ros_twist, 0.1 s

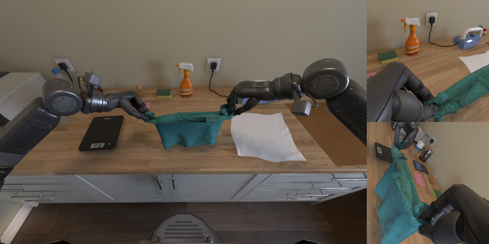R 406 -166 1163, 14 22 -97, 51 82 26, 0, tips 15 38 125, 23 51 126, 4 48 126, -13 47 122, -27 49 110. L 407 127 1144, -14 -66 -74, -98 21 0, 1, tips 15 -35 125, 17 -52 126, 5 -50 126, -12 -47 122, -28 -49 109. Base. Head 0 48. Camera 70 0 1480, 67 0 -74, 0 -100 0

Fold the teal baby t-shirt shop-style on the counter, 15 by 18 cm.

right_twist: {linear: {x: 0.039, y: 0.008, z: -0.044}, angular: {x: -0.06, y: 0.09, z: 0.00}}
right_gripper: {position: 0.001}
right_thumb: {thumb_x: 0.000, thumb_y: 0.000, thumb_z: 0.000}
right_index: {index_x: 0.000, index_y: 0.000, index_z: 0.000}
right_middle: {middle_x: 0.000, middle_y: 0.000, middle_z: 0.000}
right_ring: {ring_x: 0.000, ring_y: 0.000, ring_z: 0.000}
right_little: {little_x: 0.000, little_y: 0.000, little_z: 0.000}
left_twist: {linear: {x: 0.037, y: 0.000, z: -0.039}, angular: {x: 0.00, y: 0.00, z: 0.00}}
left_gripper: {position: 0.000}
left_thumb: {thumb_x: 0.000, thumb_y: 0.000, thumb_z: 0.000}
left_index: {index_x: 0.000, index_y: 0.000, index_z: 0.000}
left_middle: {middle_x: 0.000, middle_y: 0.000, middle_z: 0.000}
left_ring: {ring_x: 0.000, ring_y: 0.000, ring_z: 0.000}
left_little: {little_x: 0.000, little_y: 0.000, little_z: 0.000}
cmd_vel: {linear: {x: 0.000, y: 0.000}, angular: {z: 0.00}}
head: {pan: 0.00, tilt: 0.00}
